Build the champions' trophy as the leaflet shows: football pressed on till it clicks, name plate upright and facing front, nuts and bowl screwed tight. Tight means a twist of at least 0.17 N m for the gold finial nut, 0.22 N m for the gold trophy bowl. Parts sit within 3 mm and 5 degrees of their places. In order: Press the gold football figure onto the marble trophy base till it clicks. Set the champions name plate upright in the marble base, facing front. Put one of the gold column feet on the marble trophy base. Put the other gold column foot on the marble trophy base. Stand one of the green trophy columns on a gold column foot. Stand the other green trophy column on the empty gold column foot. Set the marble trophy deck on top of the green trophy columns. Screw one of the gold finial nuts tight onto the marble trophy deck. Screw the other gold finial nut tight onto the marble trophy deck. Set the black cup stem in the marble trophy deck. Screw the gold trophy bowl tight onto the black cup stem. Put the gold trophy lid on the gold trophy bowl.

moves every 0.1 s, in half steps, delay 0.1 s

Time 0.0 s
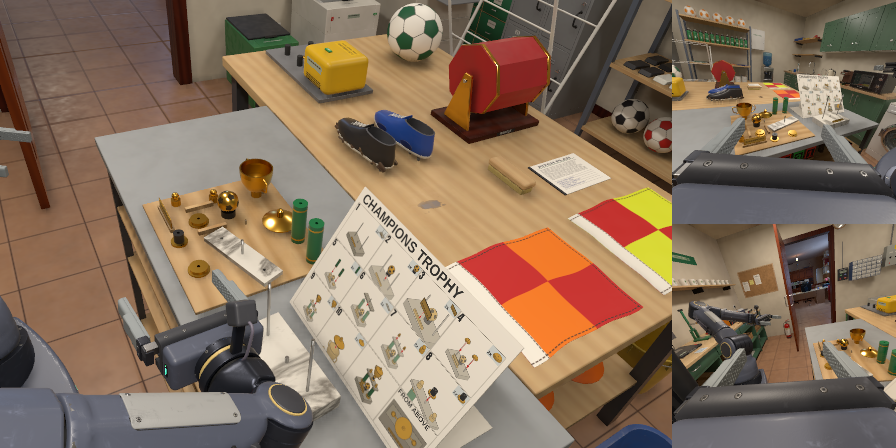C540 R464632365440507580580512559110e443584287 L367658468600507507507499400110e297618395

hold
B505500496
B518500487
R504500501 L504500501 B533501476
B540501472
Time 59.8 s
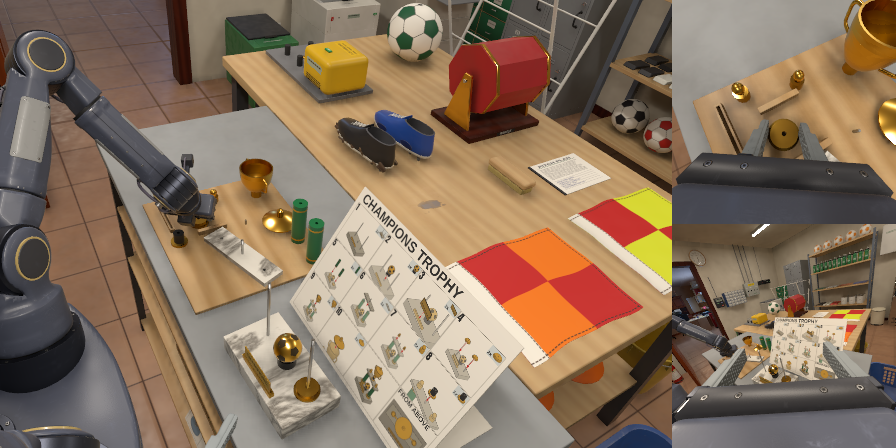C540 R504632317531507595594513468110e426585287 L442716499504580560600500494039e386613471

hold
hold
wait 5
L499500496
hold
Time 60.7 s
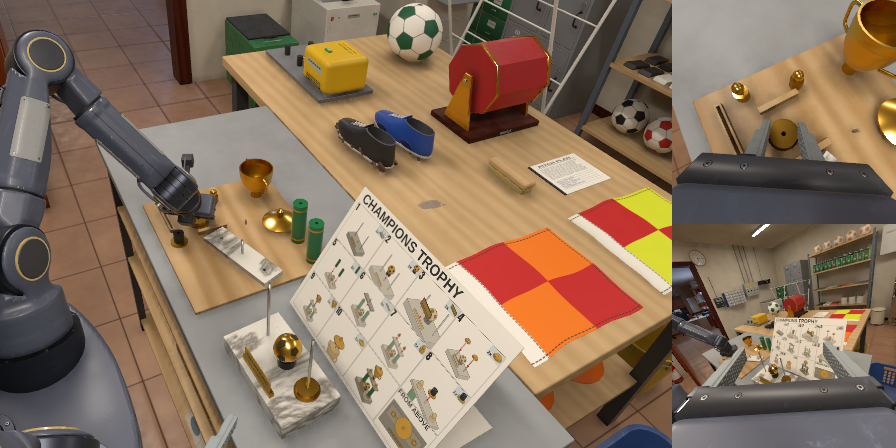C540 R504632317531507595594513468110e426585287 L443715499504580560600500494038e386613471

hold
hold
L499480498
L504460493500502500500
L517448471500510500500e490466472
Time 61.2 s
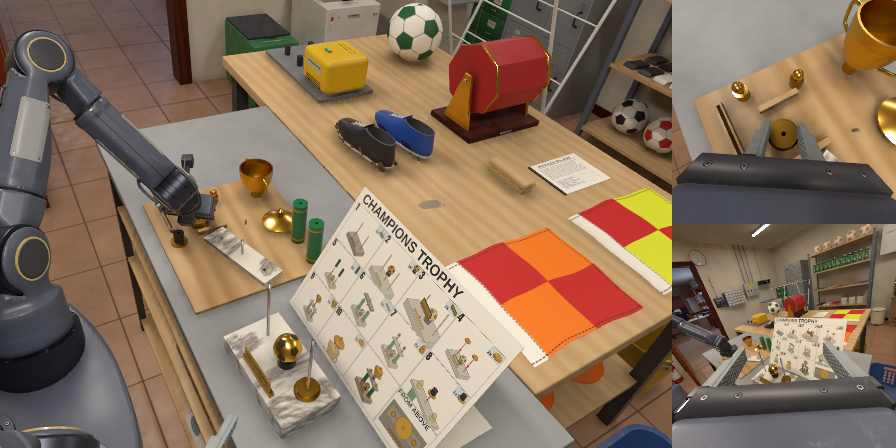C540 R504632317531507595594513468110e426585287 L443715499504580560600500494038e386612471

L533448444500520500500e497468472
L544450424500526500500e505470472
L552452414500530500500
L554452409500534500500
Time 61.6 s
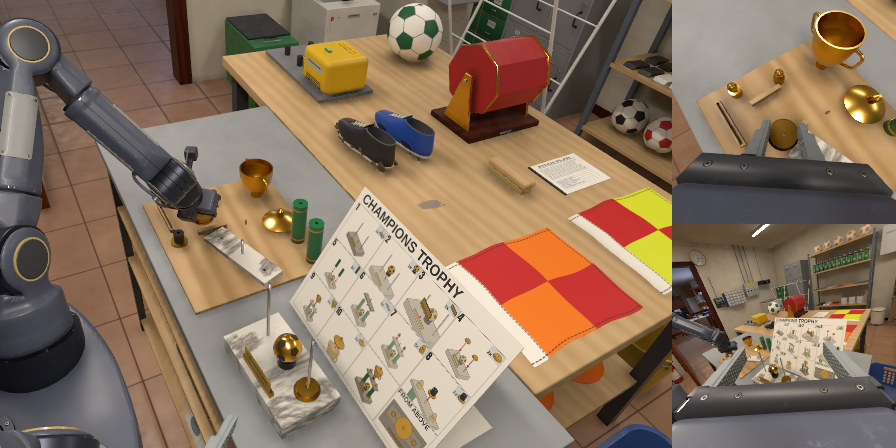C540 R504632317531507595594513468110e426585287 L449704489511580559598500482038e385605465

L554452409500534500500
L554452409500534500500
L554454409500532500500e512484482
L556452407499534498500e515488486
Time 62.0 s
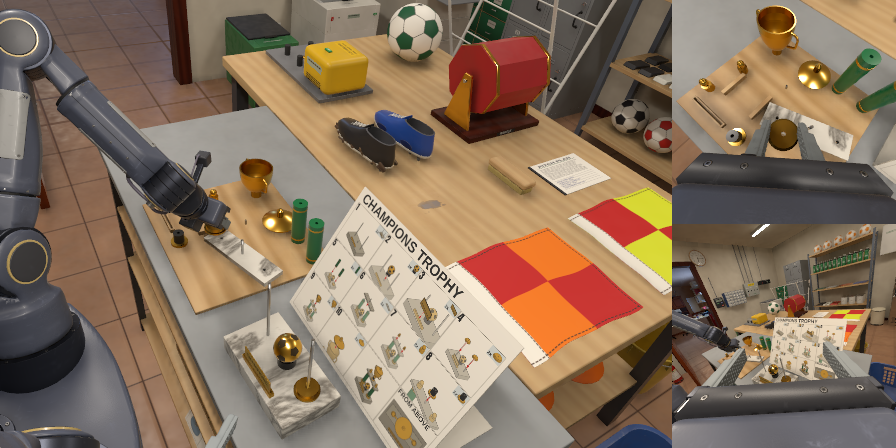C540 R504632317531507595594513468110e426585287 L460694470525580555591501459038e388599458

L554452407499534498500e517490487
L554452407500534500500e522492488
L553454409498532501500e527496491
L554452407498532501500e530498494
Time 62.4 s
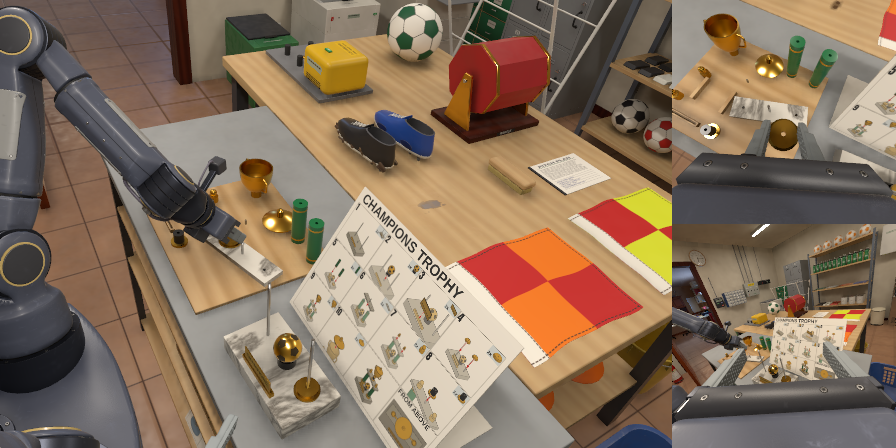C540 R504632317531507595594513468110e426585287 L472684450538579548578500438038e392597456

L552452408500534500500e534502495
L553452405500534500500e540504496
L553454409499532498500e545506496
L549456412499532498500e547506496
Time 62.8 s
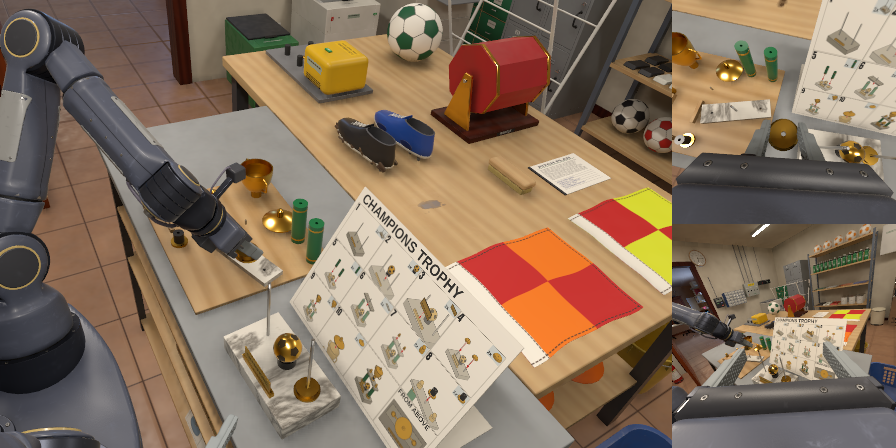C540 R504632317531507595594513468110e425585287 L483674430547580537561501421038e399597454

L544462418500530500500e548508495
L532484440500522500500
L518508466498512499500
L507512486
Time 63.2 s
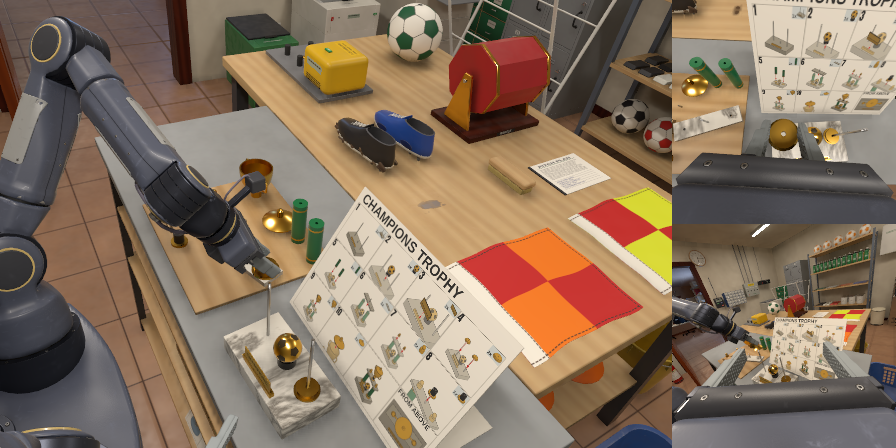C540 R504632317531507595594513468110e426585287 L492667414554580527544501410038e409599453

L499506496500502500500
L498500501
hold
L498500501
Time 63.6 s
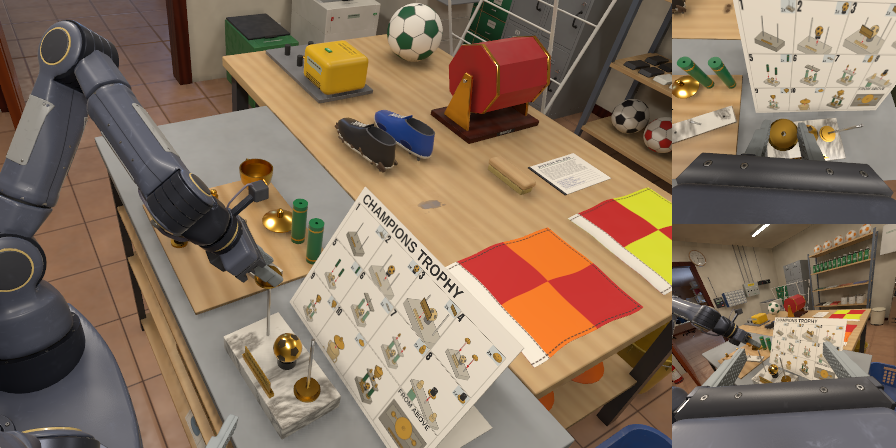C540 R504632317531507595594513468110e426585287 L493669412555580525542500409038e412600453

L498506501
L501514502
L501518502
L498518501
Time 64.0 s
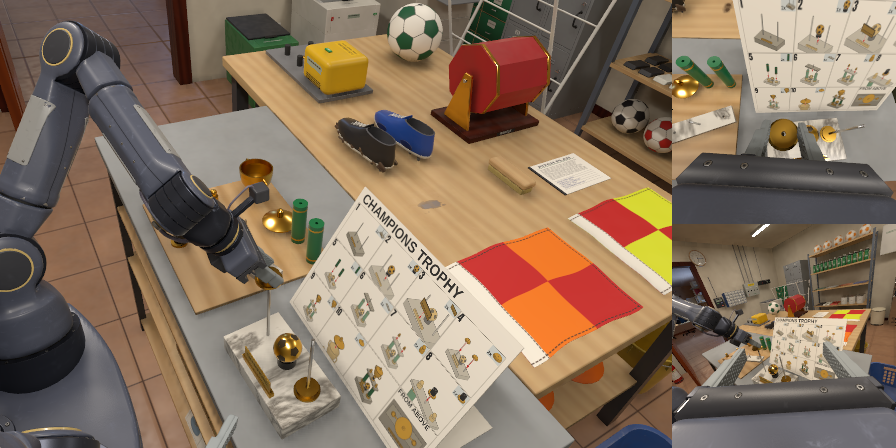C540 R504632317531507595594513468110e426585287 L494671412555580525542500409038e412600453

L496516501
L498514501
L498514501
L498514499
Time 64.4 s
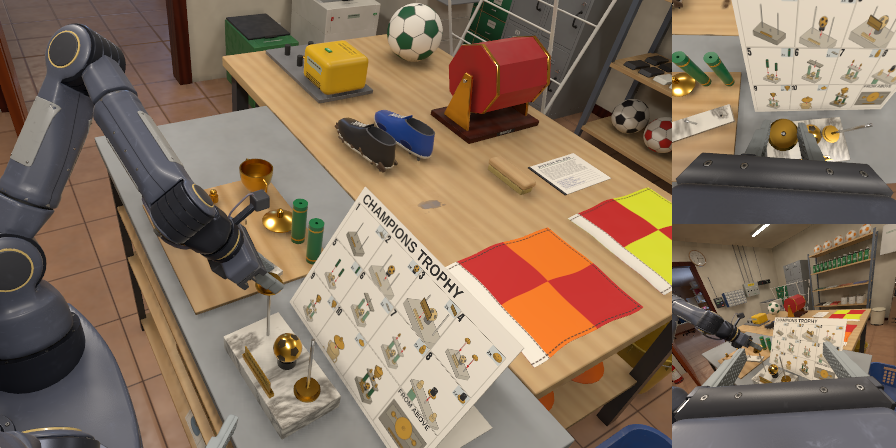C540 R504632317531507595594513468110e426585287 L494674412555580525542500409038e414601454

L498508501
L498502501
hold
hold
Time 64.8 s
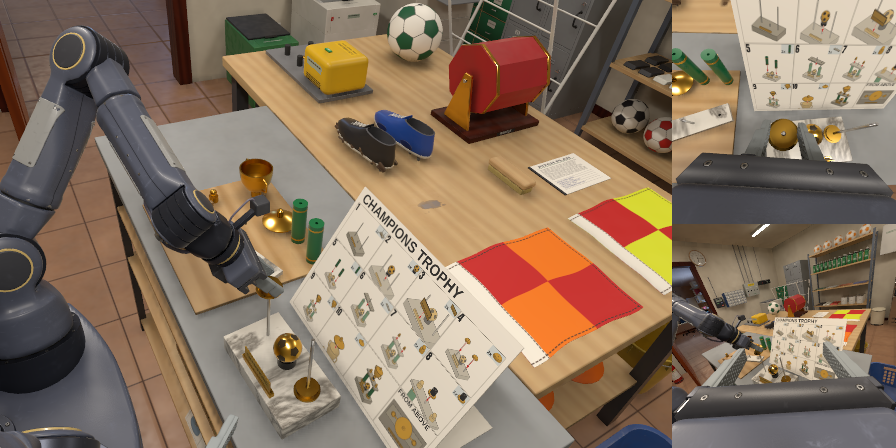C540 R504632317531507595594513468110e426585287 L494676412555580525542500409038e415602454

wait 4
L496522501
L496546501
L498568501e540532512
L498578501e549542514
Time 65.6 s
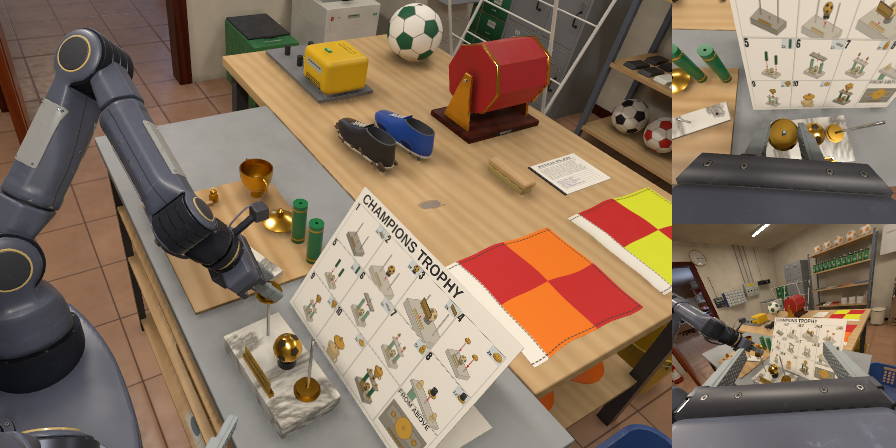C540 R504632317531507595594513468110e426585287 L494681412555580525542500409038e417603454

L498588501e555548512
L496588499e554548508
L496574499e547544506
L496558501e536540505
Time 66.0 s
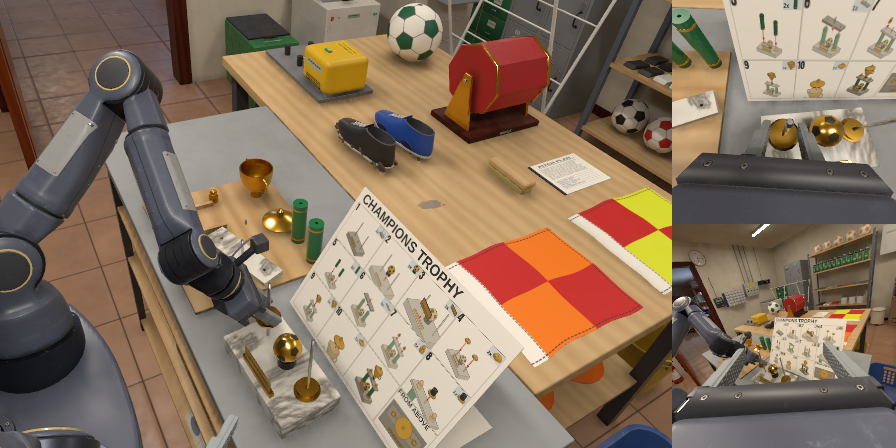C540 R504632317531507595594513468110e426585287 L494699412555580525542500409038e428613457

L498542501
L498528501
hold
L496502499
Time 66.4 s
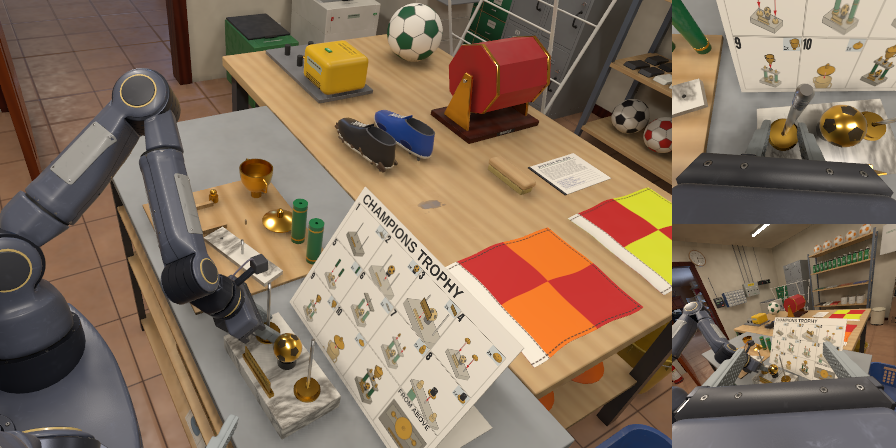C540 R504632317531507595594513468110e426585287 L494709413555580525542500409038e434620458

hold
L496502499500500500500
hold
hold
L496500499500500500510
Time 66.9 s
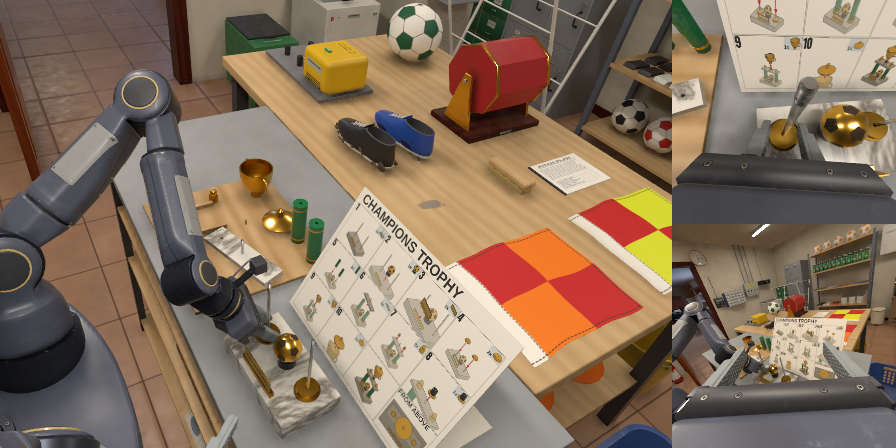C540 R504632317531507595594513468110e426585287 L494709413555579526542500409038e435620458

hold
hold
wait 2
L498498501
hold
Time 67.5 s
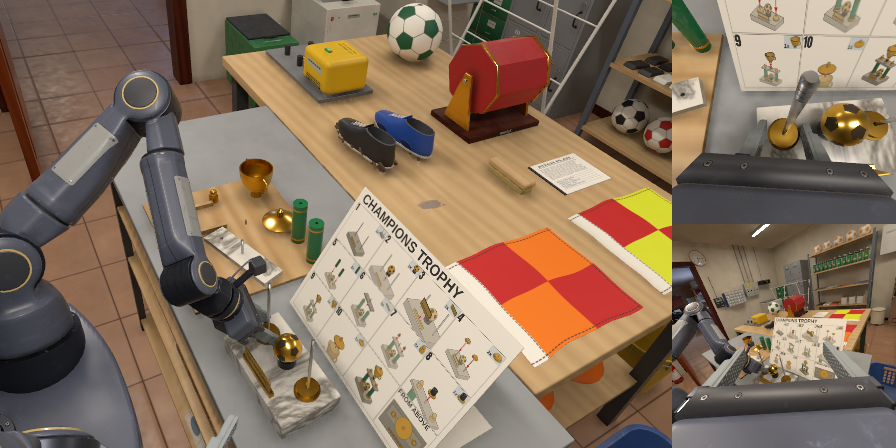C540 R504632317531507595594513468110e426585287 L493709413555579526542500409048e435620457

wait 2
L493480498
L486462493
L477448492
L472444495500500500506
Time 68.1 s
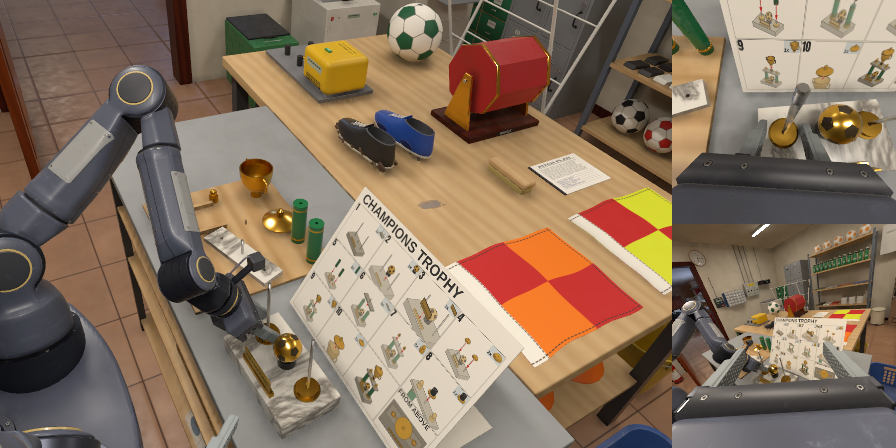C540 R504632317531507595594513468110e426585287 L492705412555579526542500409048e432617457

L462444504
L451448519500498500500
L441456543500494500500e403454509
L439464566501494498500e382456509
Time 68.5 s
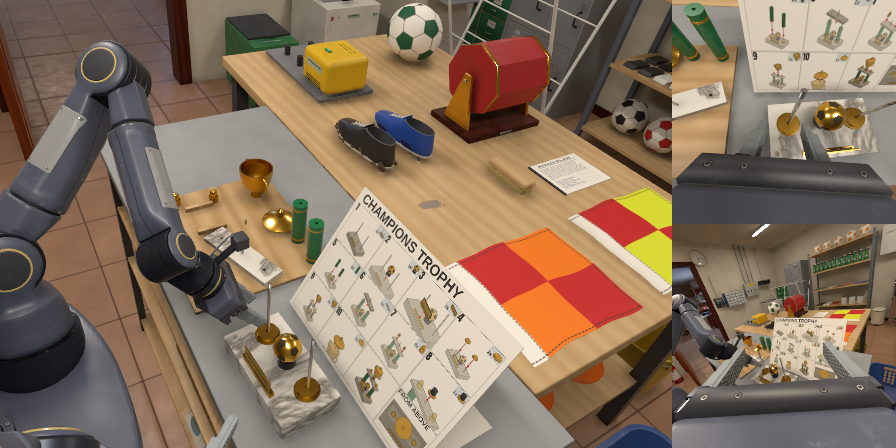C540 R504632317531507595594513468110e426585287 L485694413555579526542500409053e421607456

L467478585501494498500e393470510
L500488599501494498500e418488511
L527496602500494500500e450504515
L538498604502492499500e470512518
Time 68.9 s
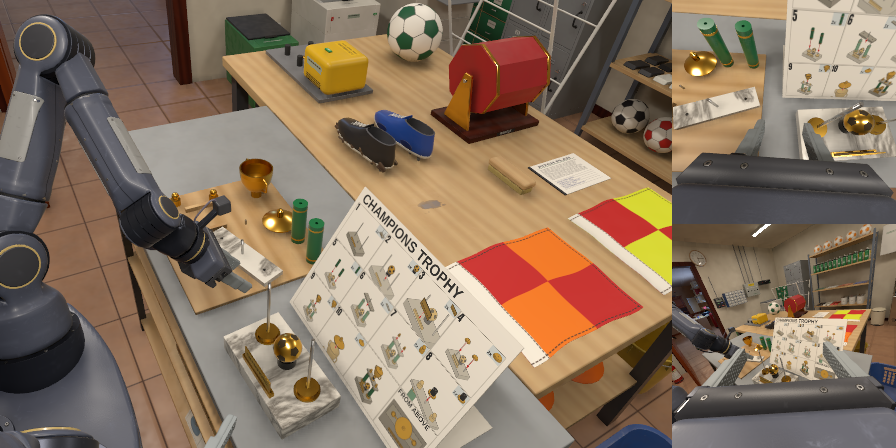C540 R504632317531507595594513468110e426585287 L478689429555578529546500411054e399600458

L549498599501492498500e492520523
L556498593501494498500e507526527
L564498584501494498500e522532529
L573498580501494498500e534538528
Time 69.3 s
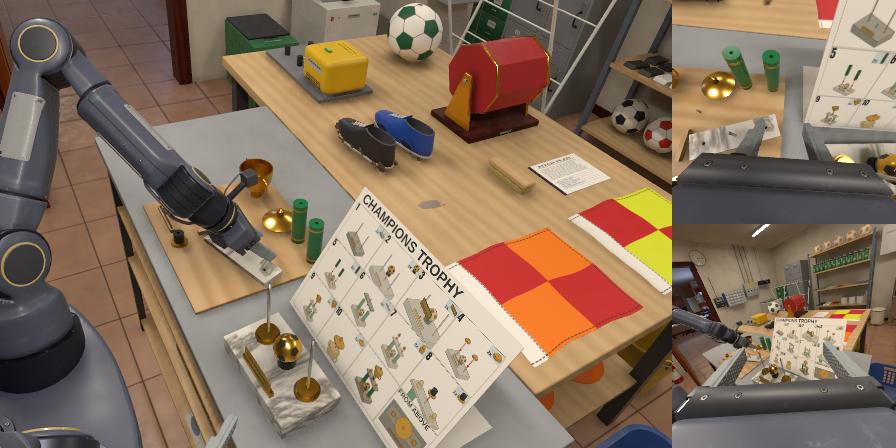C540 R504632317531507595594513468110e426585287 L488689450554578532551500414054e396604463

L575498573501494498500e542540524
L570498562503494497500e542536520
L556498547
L537496530501498498500
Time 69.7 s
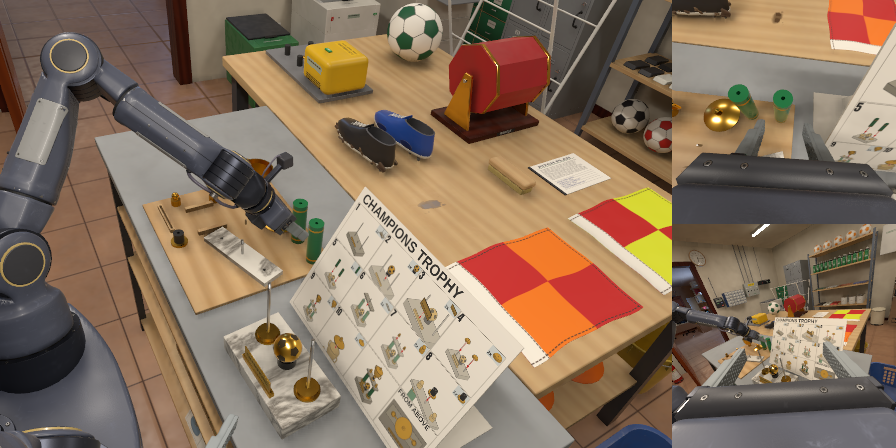C540 R504632317531507595594513468110e425585287 L504689466554577535554500416054e404612468

L519496516
hold
hold
hold
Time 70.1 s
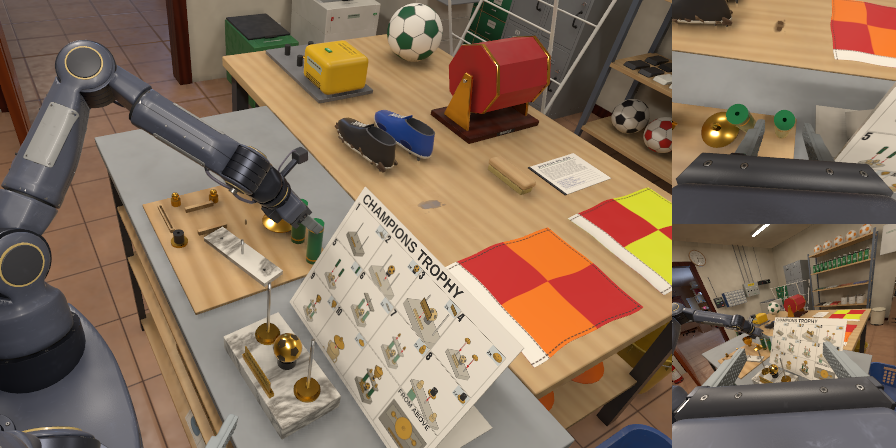C540 R504632317531507595594513468110e426585287 L509689470554576536555500417054e407615469

hold
hold
L497498497
hold
L499498498
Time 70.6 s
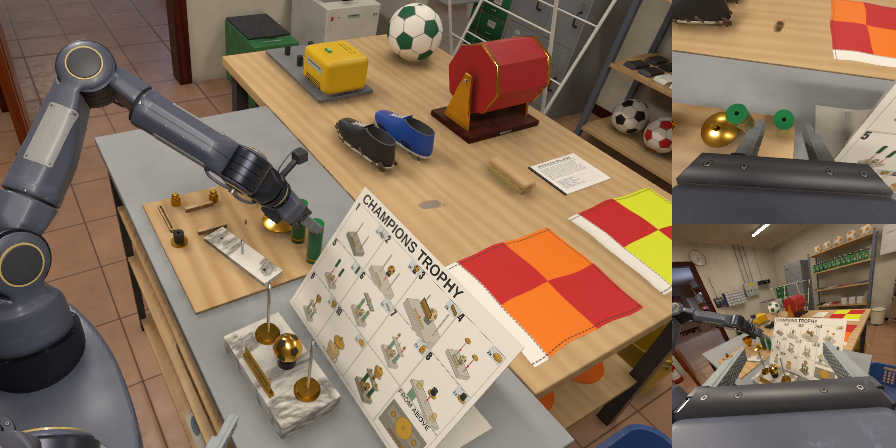C540 R504632317531507595594513468110e426585287 L509689470554576536555500416054e407615469

hold
hold
L503516503
L508534508
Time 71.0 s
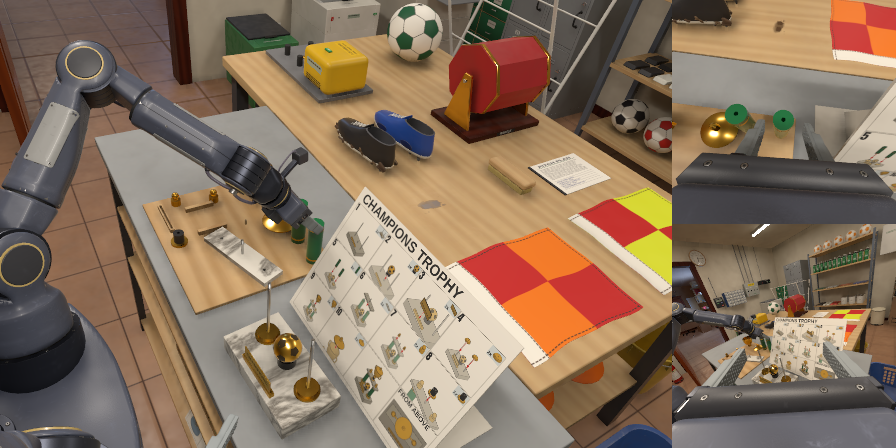C540 R504632317531507595594513468110e426585287 L509689470554576536555500417054e408615469

L514546513
L516546512
L515542510
L510536508500500500460
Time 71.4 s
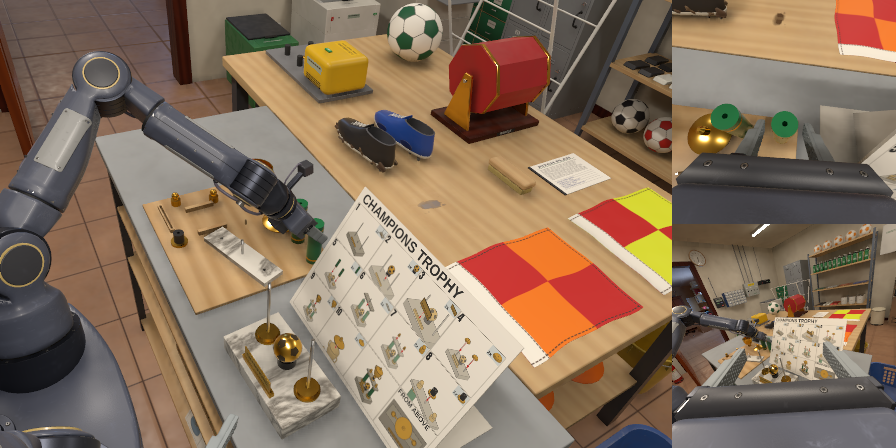C540 R504632317531507595594513468110e426585287 L512698472554576536555500416054e412620471

L505520505500500500460
L501508502500500500460
hold
L498498499500500500460
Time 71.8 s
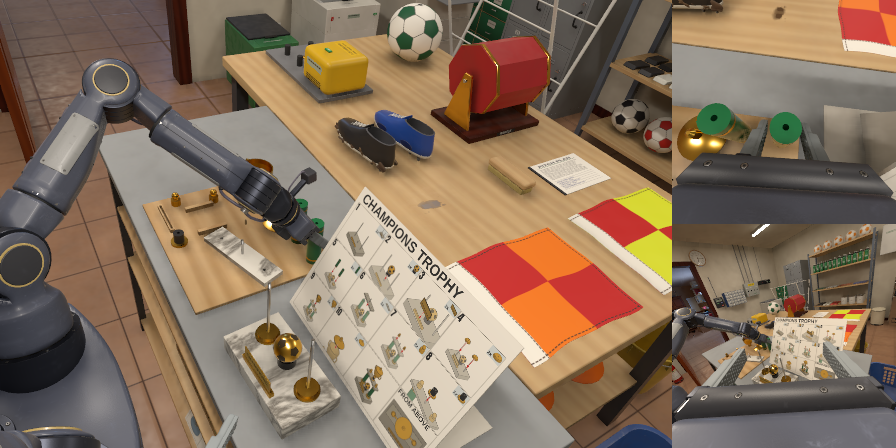C540 R504632317531507595594513468110e426585287 L514702473554576536555500417039e415623472

L498498499500500500466
hold
hold
L498478499
L497456497
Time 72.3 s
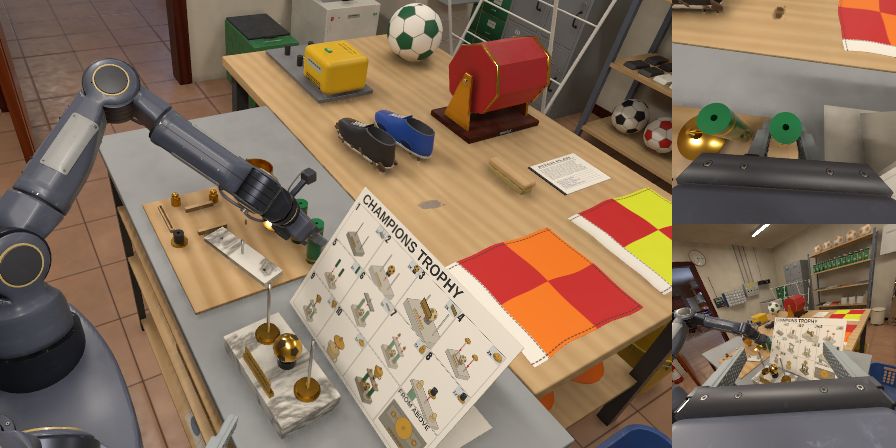C540 R504632317531507595594513468110e426585287 L514702473554576536555500417033e415623472

L490432486500504500500e475468490
L482422472500508500500
L473410460500512500500
L470404448500516500500
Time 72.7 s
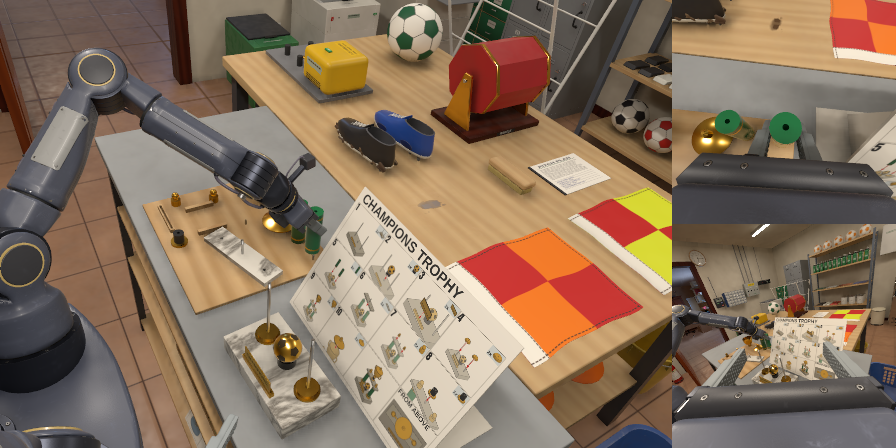C540 R504632317531507595594513468110e426585287 L512691470555576534553500415033e410617470

L472408433500518500500
L477416421500520500500
L486428409500520500500e479468475
L494442400500518500500e497480480
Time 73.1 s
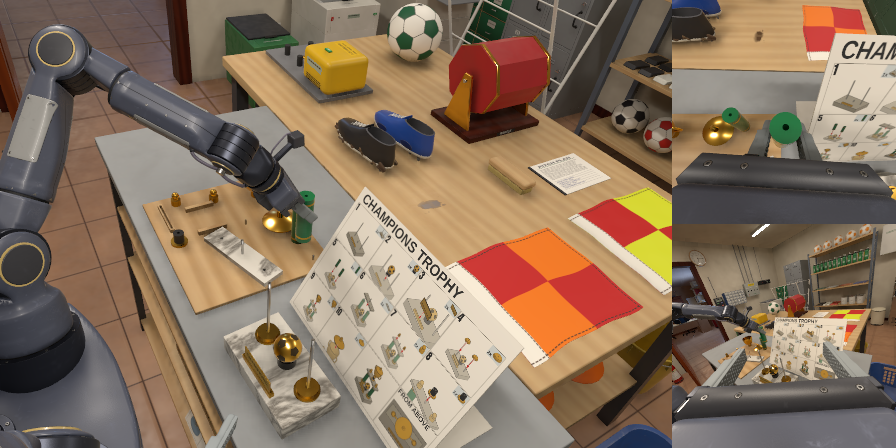C540 R504632317531507595594513468110e426585287 L507672457559576527542500409033e400606464

L504456389500518500500
L511468387500518500500
L514474382498518501500
L514476382498518501500
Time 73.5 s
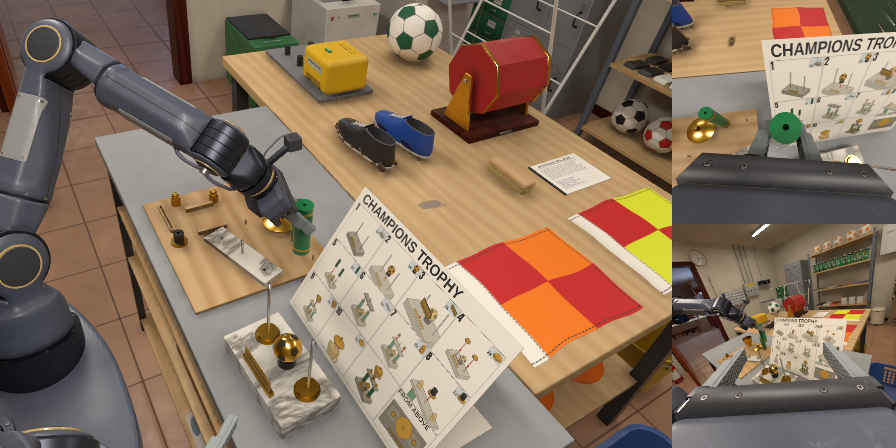C540 R504632317531507595594513468110e426585287 L507662435562576519530500404033e403602459

L513476387500518500500
L512476383499518498500e557502474
L513476385499518498500
L513476387500518500500
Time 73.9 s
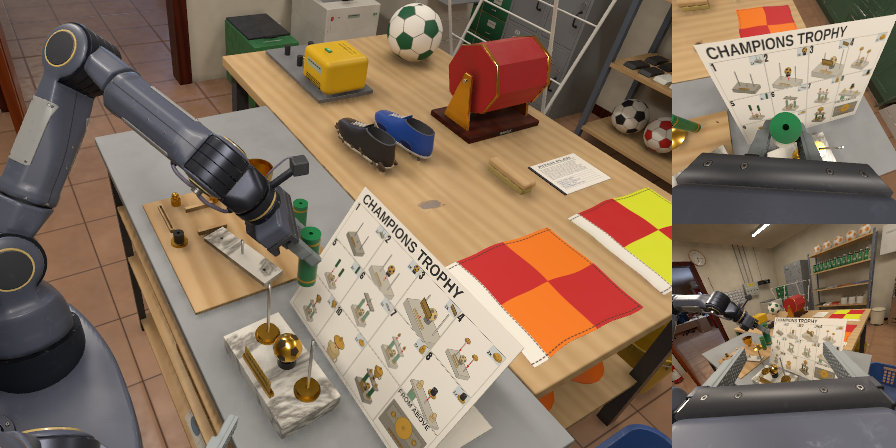C540 R504632317531507595594513468110e425585287 L510657411564576511517500401033e414601454

L512476391500516500500
L511482400500516500500
L505500426498512501500
L501516458
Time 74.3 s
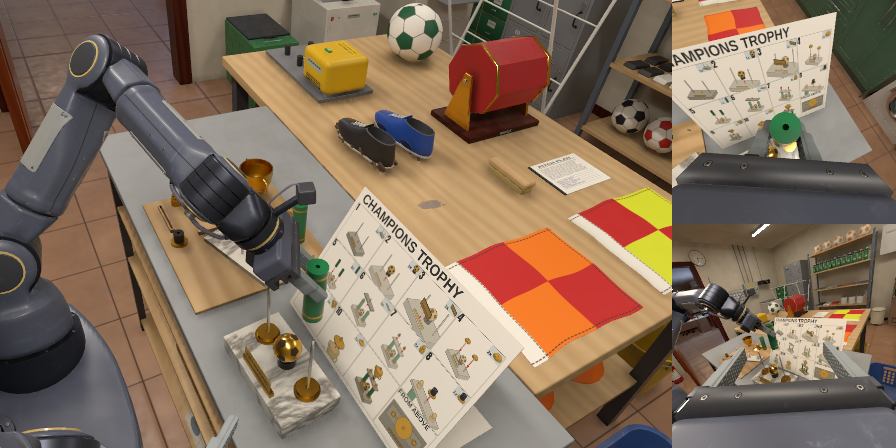C540 R504632317531507595594513468110e425585287 L513653388564576504505500400033e426602446

L500516484499502498500
hold
hold
hold
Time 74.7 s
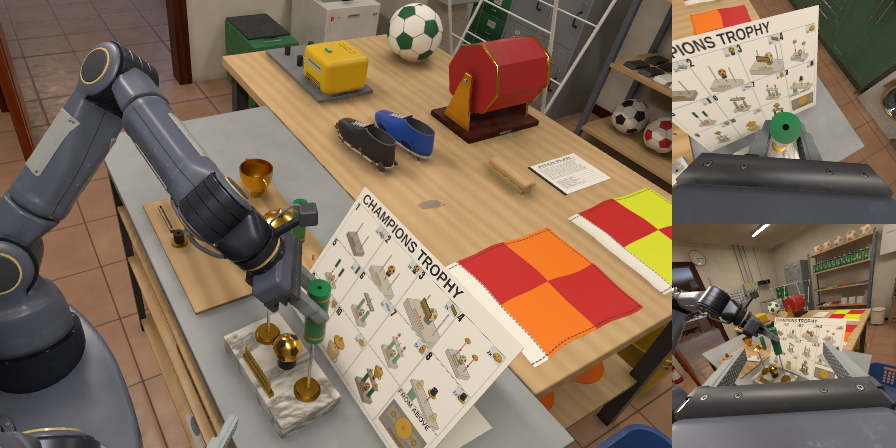C540 R504632317531507595594513468110e426585287 L514656382565576501502500400033e429602444

hold
L497498503
L495498503
L495498503
hold
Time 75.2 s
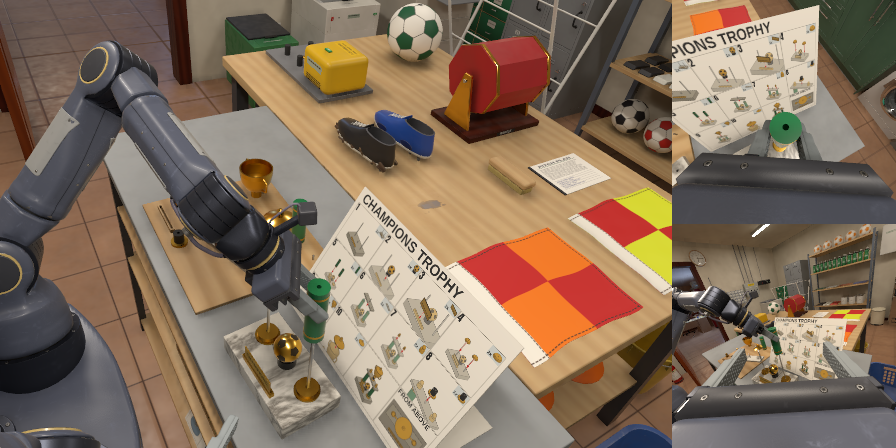C540 R504632317531507595594513468110e426585287 L514656383565576501502500400033e429602444

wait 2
L498506501
L498514501
L498518501
L498516501e509510504
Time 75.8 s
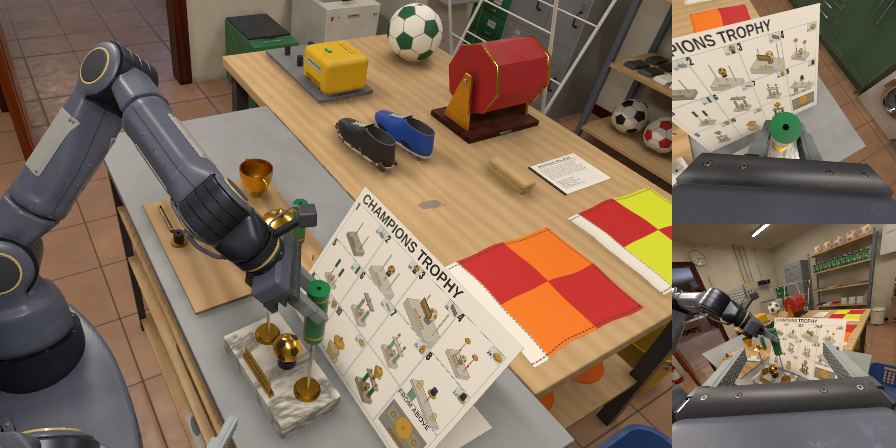C540 R504632317531507595594513468110e426585287 L514657383565576501502500400033e429603444

L498514501
L498514501
L496514501
L496514499
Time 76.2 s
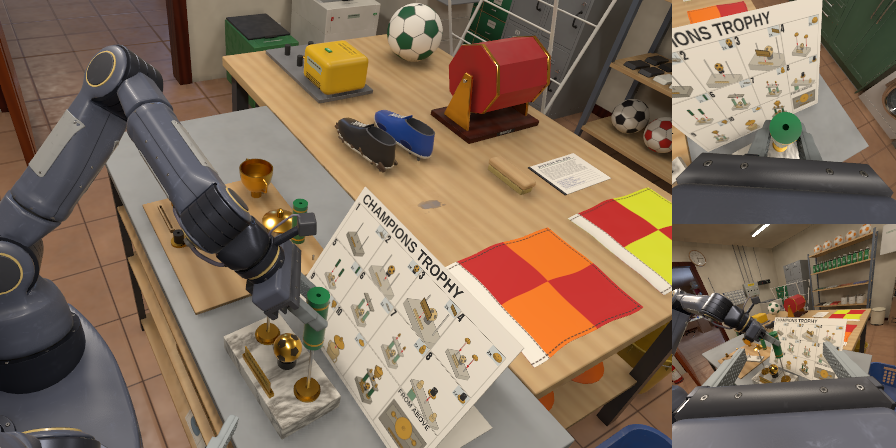C540 R504632317531507595594513468110e425585287 L514661383565576501502500400033e431604445

hold
L498502501
hold
hold
L496518501
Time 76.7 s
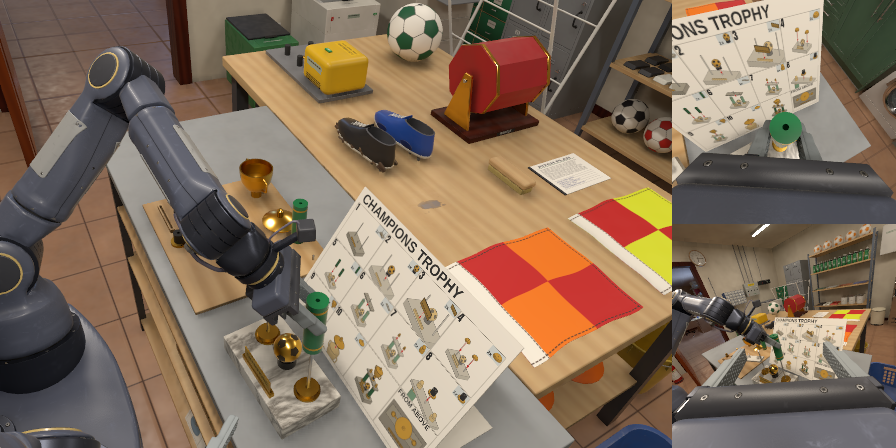C540 R504632317531507595594513468110e425585287 L514663383565576501502500400033e431605445

L496540501
L498564501
L498574499
L496580501
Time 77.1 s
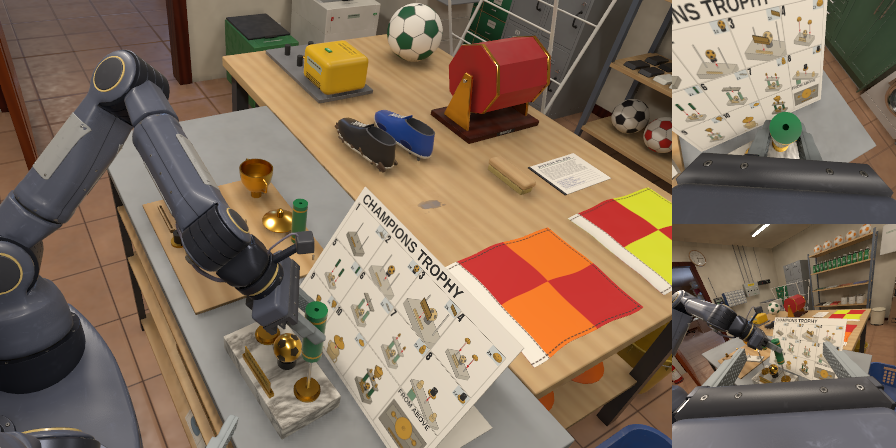C540 R504632317531507595594513468110e425585287 L514671383565576501502500400033e434607445

L496578501e534534503
L496566499
L496552501
L496536501
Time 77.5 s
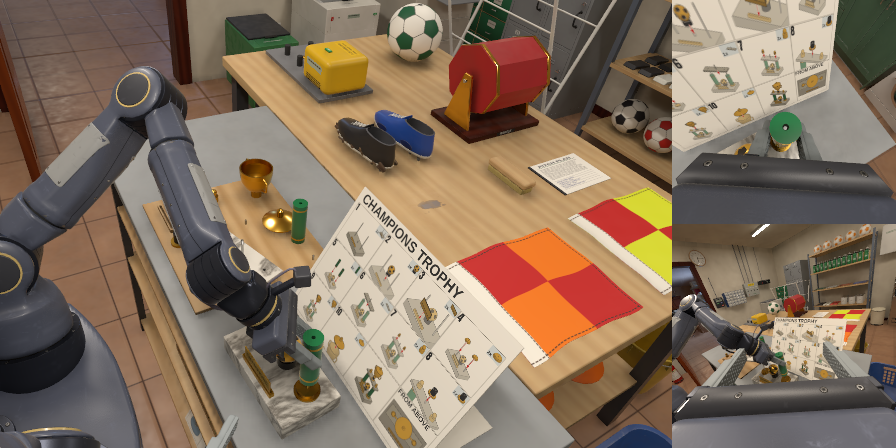C540 R504632317531507595594513468110e426585287 L514687383565576501502500400033e440613445

L498524501
hold
hold
L496500501
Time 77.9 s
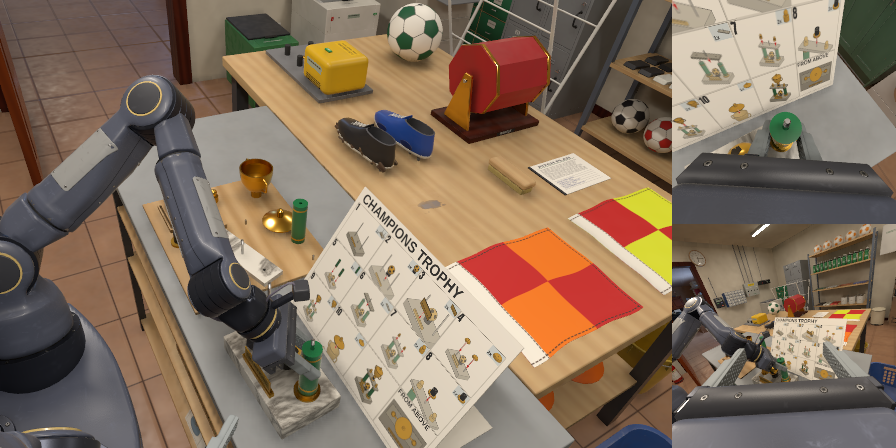C540 R504632317531507595594513468110e426585287 L514693383565576502502500400033e443615445

hold
L496500501500500500515
hold
L496498501
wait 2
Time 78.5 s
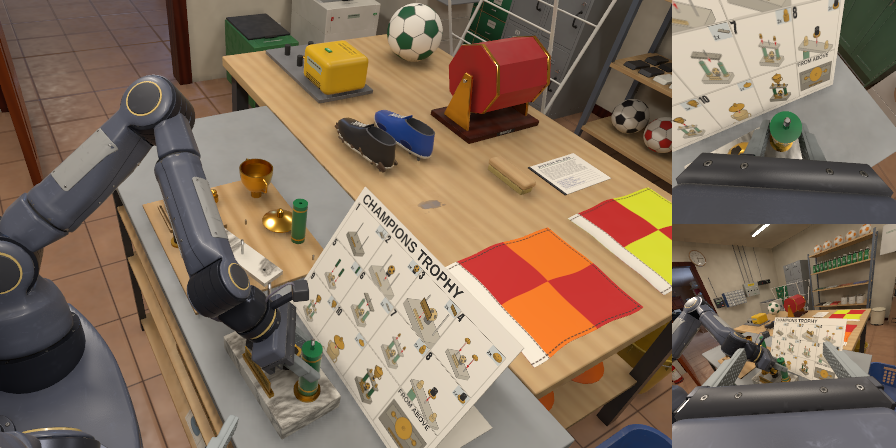C540 R504632317531507595594513468110e426585287 L514693383565576502502500400047e443615445

L498498501
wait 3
L490480501
L482462501
L475446500
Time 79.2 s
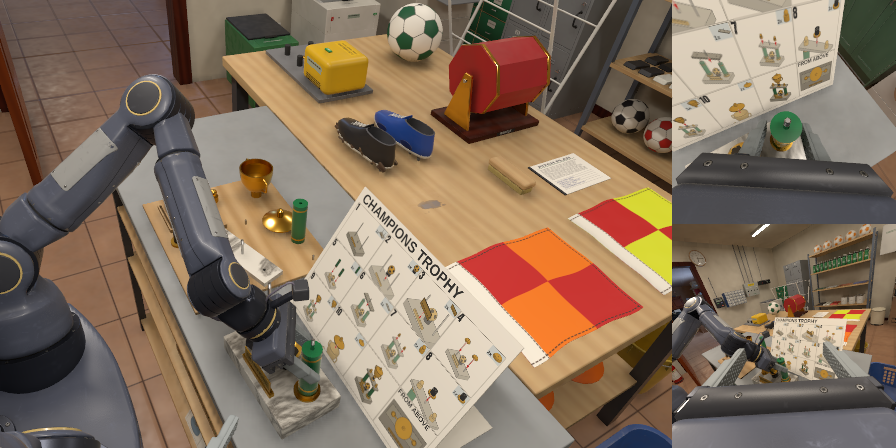C540 R504632317531507595594513468110e426585287 L514692383565576501502500400048e442614445

L469442500500500500506
L460440504500496500500
L454444512500492500500
L459452540500486500500e442470515
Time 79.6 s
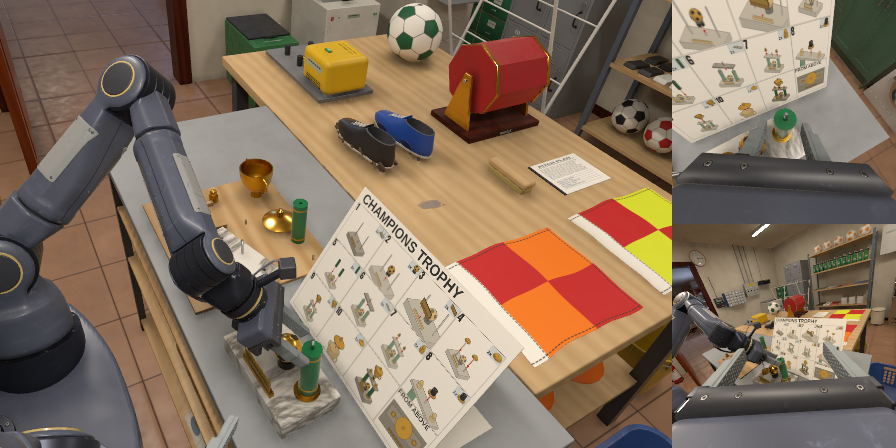C540 R504632317531507595594513468110e426585287 L508680383565576502503500400048e434607445

L469464570500482500500e437478527
L492480595500480500500
L514492606500480500500
L525500609500480500500
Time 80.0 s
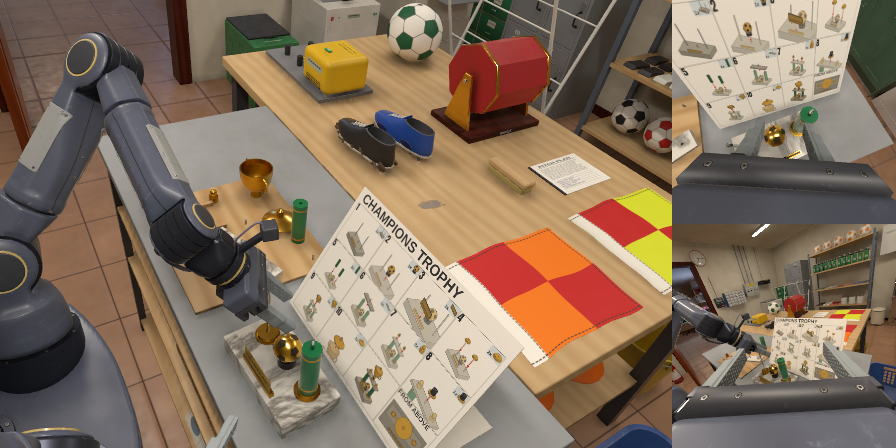C540 R504632317531507595594513468110e426585287 L502672396564576510515500401054e421602450

L526500613500480500500
L521500610500480500500
L518502613500480500500e476512525
L510506609500480500500e478514525
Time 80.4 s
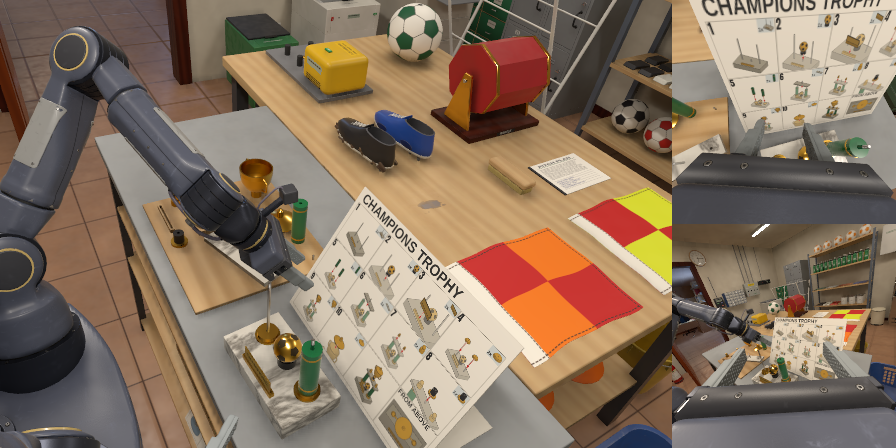C540 R504632317531507595594513468110e426585287 L507673419562576518529500404054e414602455

L506510610500480500500e477512523
L500514610502480499500e477510521
L494518609502480499500e477510521
L486524609502480499500e477512521
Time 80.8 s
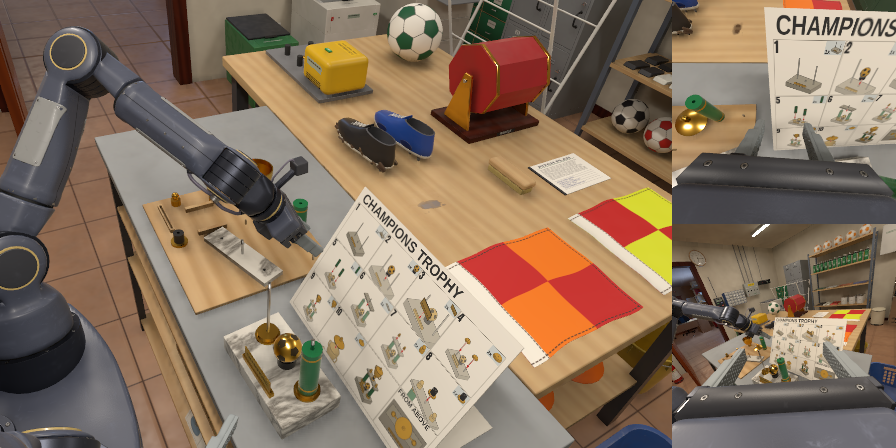C540 R504632317531507595594513468110e425585287 L509675442558577527542500409054e409605460

L478526605499480498500
L473530602499480498500
L470532599500480500500
L469532595502482499500
